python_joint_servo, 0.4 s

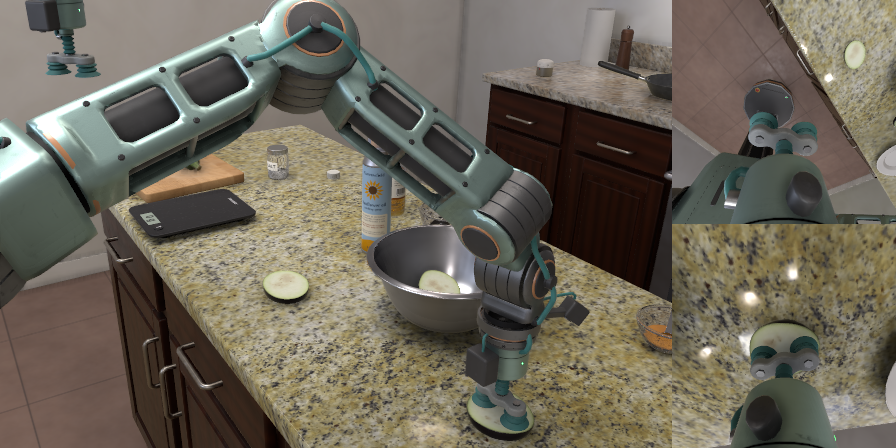R joints 114 26 -55 85 -44 -24 12, 406 -653 13, 0 -1 -100, -61 -79 1, 40. L joints 152 -8 57 82 53 -66 5, 456 -53 363, 0 0 -100, 0 -100 0, 40. Torso joints 726. Camera -265 -697 540, 86 32 -40, 35 -94 0
right.servo_j([1.991, 0.460, -0.956, 1.492, -0.770, -0.426, 0.213])
right.gripper.move(0.040)
left.servo_j([2.659, -0.145, 0.992, 1.436, 0.924, -1.160, 0.082])
left.gripper.move(0.040)
torso.move(0.726)

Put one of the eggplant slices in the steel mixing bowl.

right.servo_j([1.975, 0.469, -0.942, 1.479, -0.764, -0.419, 0.216])
left.servo_j([2.658, -0.147, 0.991, 1.434, 0.923, -1.161, 0.081])
